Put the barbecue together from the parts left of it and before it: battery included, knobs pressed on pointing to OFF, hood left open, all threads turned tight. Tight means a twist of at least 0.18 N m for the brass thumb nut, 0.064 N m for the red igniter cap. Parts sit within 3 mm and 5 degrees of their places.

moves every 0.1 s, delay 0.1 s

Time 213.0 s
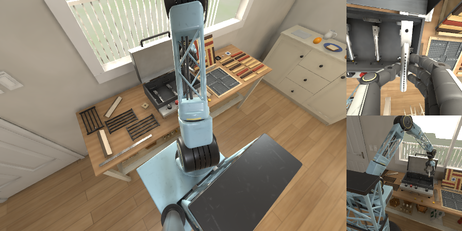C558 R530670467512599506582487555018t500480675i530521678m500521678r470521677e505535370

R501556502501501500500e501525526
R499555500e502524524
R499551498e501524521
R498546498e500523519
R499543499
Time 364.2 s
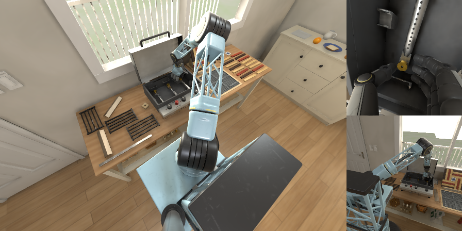C558 R515717486511598517431520430041t500467676i530531678m500531678r470531678e539571396

R495500490
R497501492
Rt500508498
R501501495t500511498
Rt500513498
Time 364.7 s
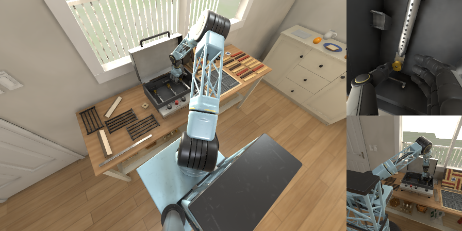C558 R513717484511598518432521430049t500459677i530531678m500531678r470531678e538569395

R502501495t500514497
Rt500515497
R501501494t500516496
Rt500517496
R501500494t500518496
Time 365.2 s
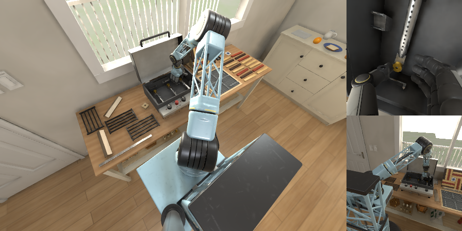C558 R514717483511598518432521430048t500460677i530531678m500531678r470531678e538569395

R500500493t500519496
R500500493t500520495
R499501493t500521495
R499501492t500521495
Rt500522494
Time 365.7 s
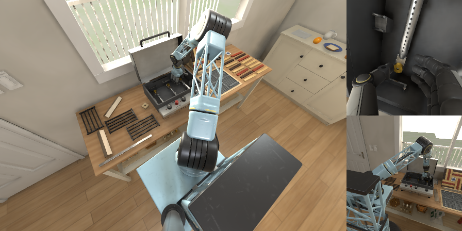C558 R515717483511598518432521430046t500462677i530531678m500531678r470531678e539569394

R499501491t500523494
hold
R498500491t500524493
Rt500525493
R497501490
Rt500526492
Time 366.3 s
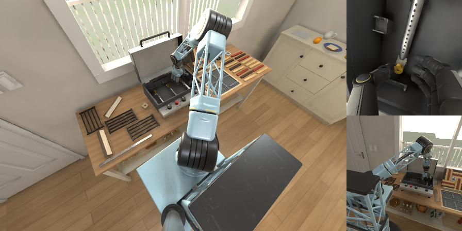C558 R515717483511598518432521430046t500463677i530531678m500531678r470531678e539568394

R501501489
R505500489t500527491
R509499490t500528491
R507497497
R504496500t500516494
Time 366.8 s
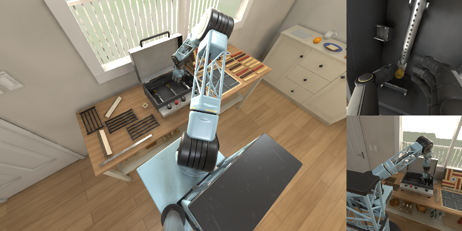C558 R519717481511598517431520430030t500478673i530531678m500531678r470531678e541567394

R503495502t500506498
Rt500499501
Rt500493503
Rt500489504
R501499500t500486504
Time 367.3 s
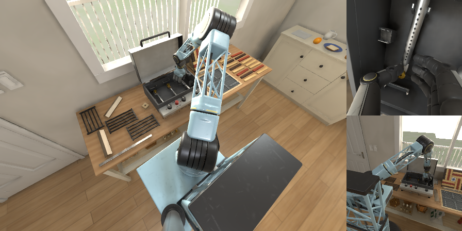C558 R520716481511598517431520430024t500485671i530531678m500531678r470531678e542567393

R500499500t500486504
Rt500489503
Rt500492502
hold
hold
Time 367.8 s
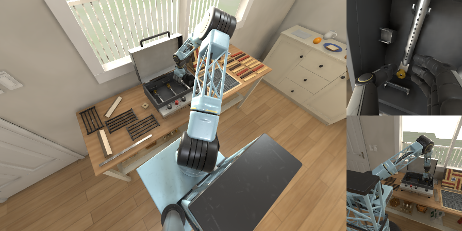C558 R520716481511598517431520430040t500468676i530531678m500531678r470531678e542566393

hold
R500485500
R500469500
R501454499e509475483
R504450498t500498500i500502500m500502500r500502500
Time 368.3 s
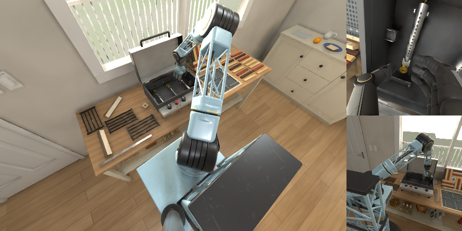C558 R520705481511598518431520430041t500467676i530531678m500531678r470531678e544560389

R517452496498501501500t500494500i500505500m500505500r500506500
R530459493497501502500t500491500i500509500m500509500r500509500
R544476490496502503500t500492500m500508500r500508500
R553492487494504504500
R557500486493504505500t500497500
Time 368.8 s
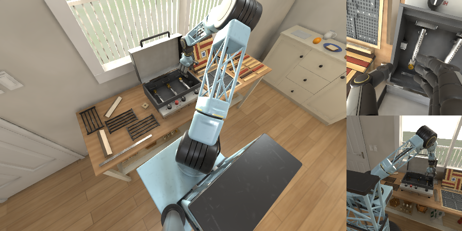C558 R537688476508599512428514432059t500459676i530540678m500540678r470540678e557551379

R557500486494504505500
R556500486495503504500
R556502486495503504500
R554510487495503504500e537516491
R549521487495503504500e535522495
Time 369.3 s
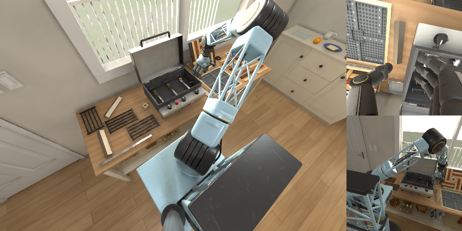C558 R566689469500600502424501435061t500457676i530540678m500541678r470541678e577556372

R537536490496503503500
R524544494497502502500
R513541497498501501500
R507530498
R503515499500501500500
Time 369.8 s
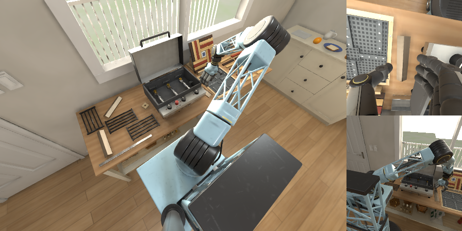C558 R578709465496600497422495438061t500457676i530540678m500541678r470541678e586570375

hold
R500500500
hold
R499502500t500501500i500499500m500498500r500499500
R500512499t500502500m500499500
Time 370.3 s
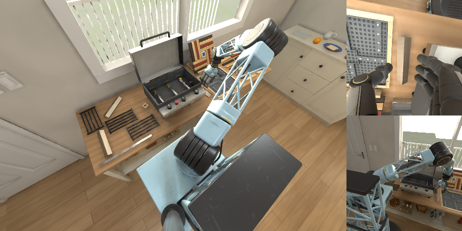C558 R578710465496600497421495438060t500457676i530540678m500541678r470541678e587571376

R500523499t500505499i500498500m500498500r500498500
R499531498t500508499i500496500m500496500r500497500
R497535497t500500501i500499500m500499500r500500501
R497531497t500498500
R498527498r500503500
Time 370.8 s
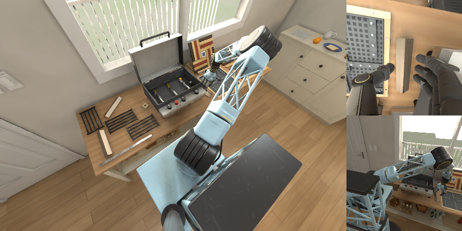C558 R579724464495600496421494439054t500461676i530538678m500538678r470537678e588580380

R498523498t500498500r500503500
R498520499r500504499
R498517499r500504500
R498514499r500505500
R497508499
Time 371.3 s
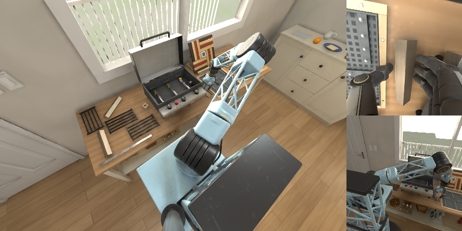C558 R579734464494600496421493439056t500459676i530538678m500539678r470538678e588586382

hold
R497502498t500501500i500499500m500498500r500499500
Rt500504500i500495500m500495500r500495500
Rr500495500
Rt500504500i500496500m500495500r500500499
Rt500501500i500501500m500499500r500499500
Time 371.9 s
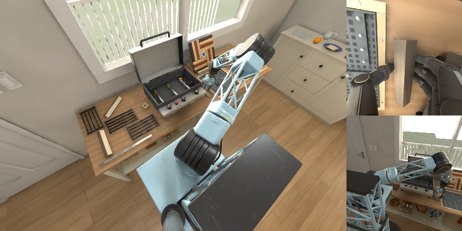C558 R579734464495600496421494439050t500462676i530535678m500535678r470534678e588586383

Rt500504500i500499500r500498500
Rt500505499m500499500r500498500
Rt500506499i500498500m500498500r500497500
Ri500497500
Rm500497499r500497499
hold
R500502498
R505502489500501499500e505495494
R512501479500502499500
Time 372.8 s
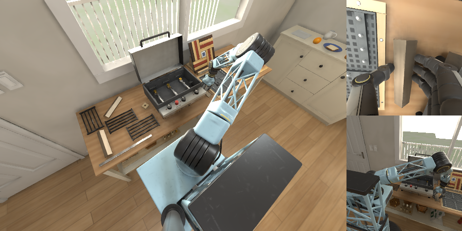C558 R579735464495600497421494439048t500462676i530534678m500534678r470533678e589586382

R516501472500503499500
R517502471501504499500
R516502471501503500500
R516502469500503500500
R513502467m500500501
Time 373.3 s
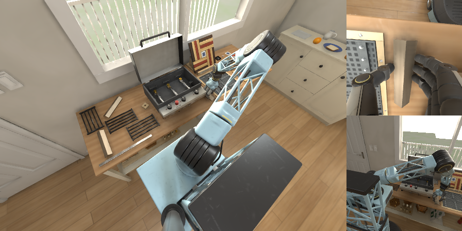C558 R587734450495600498417495444047t500462676i530534678m500533678r470533678e595579374

R511502467500502499500
R509502465500502499500m500499500r500501500
R508502464500501499500
R509502469
R510502475500501499500
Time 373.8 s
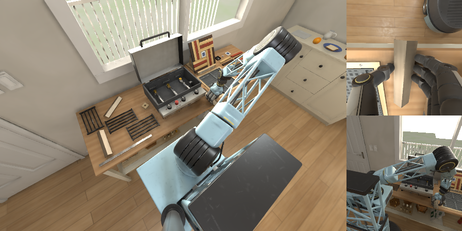C558 R593734434495600498415494448048t500463676i530534678m500534678r470532678e599572367

R506502483
hold
hold
hold
R500501499t500503500i500499500m500499500
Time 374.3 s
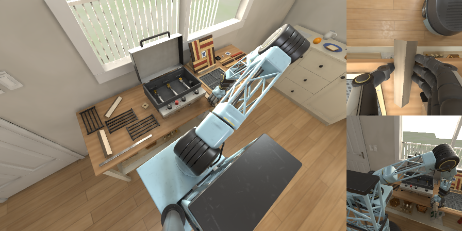C558 R595734429495600498414495449048t500463676i530535678m500534678r470532678e599570365

R500500499t500499500i500499500m500499500
Ri500501500m500501500r500501500
R500498499t500499500
R500494500t500499500i500502500m500502500r500502500
R500489500t500498500i500502500m500502500r500502500
R500482500t500495500i500505500m500506500r500507500
R500476499t500493500i500507500m500508500r500510500
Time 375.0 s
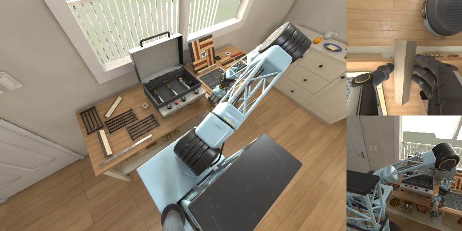C558 R595731429496600497414495449052t500461676i530537678m500536678r470534678e599567363

R500474500
R499477500i500504500
R500486501
R500495500
hold
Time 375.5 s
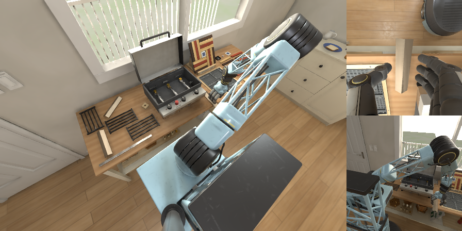C558 R595721429496600498414495449065t500455676i530543678m500543678r470543678e597561359

hold
Rt500497501i500505501m500503501r500505501
Rt500486504i500519501m500514503r500522502
Rt500469504i500554495m500530503r500546499
Rt500460500i500561488m500536500r500564486
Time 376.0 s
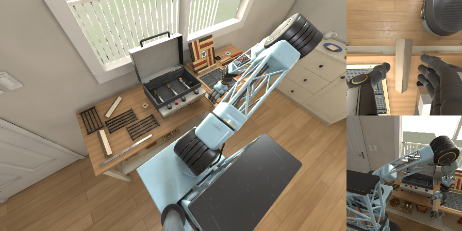C558 R595721429496600497414495449094t500441680i530567680m500558681r470566681e597561359

Ri500555479m500532497r500551482
Ri500531482r500529485
Rt500489497i500516488r500517487
Rt500494498i500507494m500503499r500510492
hold
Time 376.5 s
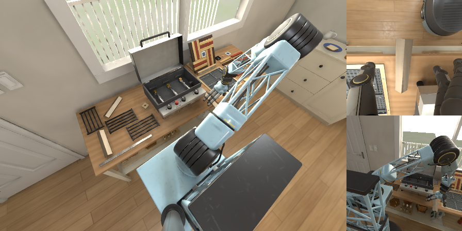C558 R595721429496600497414495449153t500408677i530623658m500590679r470622659e597561359

R497493499500498500500t500503499m500497499
R491480498500496500500t500506499m500493499
R485465497500494500500t500509499m500491499
R479455495500491500500t500510499m500491500e489470480
R473452494500490500500t500510500m500491500e486467479
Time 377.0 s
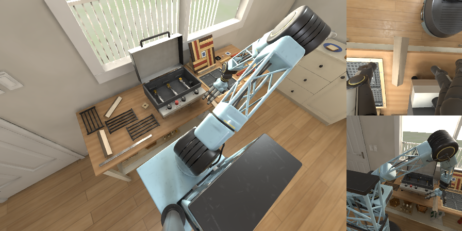C558 R589708427496600497419495442139t500418676i530624657m500580678r470624657e594552354

R467453493500489500500t500508500m500490500e482467480
R462457493500488500500t500507500m500489500e480469483
R456464491500488500500t500506500m500489500e479473486
R451471490500488500500t500506499m500489500e478477490
R447479489500487500500t500507499m500489500
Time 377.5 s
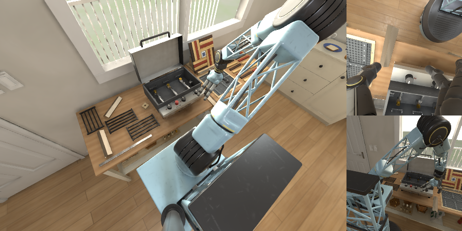C558 R568687423498600498433497426112t500428676i530624657m500563678r470624657e582536345

R445486488500488500500t500508499m500489500
R444493488499489500500t500508500m500489500
R443497488499489500500t500509500m500488498
R443500488500488501500t500509501m500488493
R443500487500489501500t500510500m500489488
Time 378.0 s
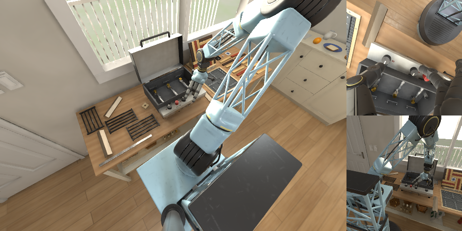C558 R539683417499600497451497413082t500440676i530624657m500545675r470624657e569529347

R444500485500489501500t500509500m500490485
R444500483500489500500t500509499m500490489
R445499481500489500500t500509495m500495494e478496507
R446499478500489500500t500510490m500497498
R448500476500489501500t500511486m500496500
